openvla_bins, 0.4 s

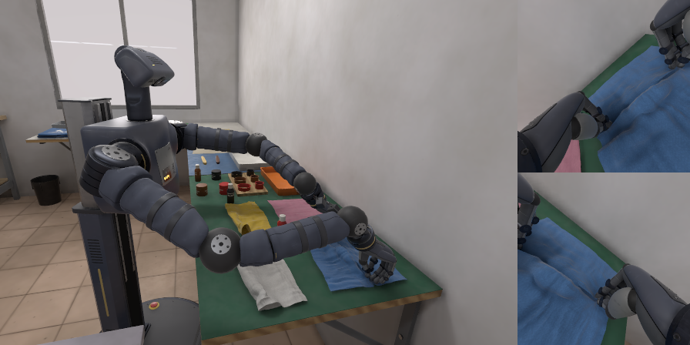R 311 282 760, -2 93 37, 95 -9 29, 0, tips 14 41 123, 22 48 125, 3 47 125, -13 47 121, -27 49 109. L 255 222 930, 0 96 29, -99 4 -12, 0, tips 11 -49 123, 22 -47 124, 4 -59 126, -12 -47 121, -28 -67 109. Base. Camera 522, 3 -95 -33

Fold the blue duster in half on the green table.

128 119 126 128 128 128 0 128 128 128 128 128 128 128 128 128 128 128 128 128 128 128 128 119 125 128 128 128 0 132 103 111 126 140 120 129 136 125 128 128 128 128 138 128 128 128 128
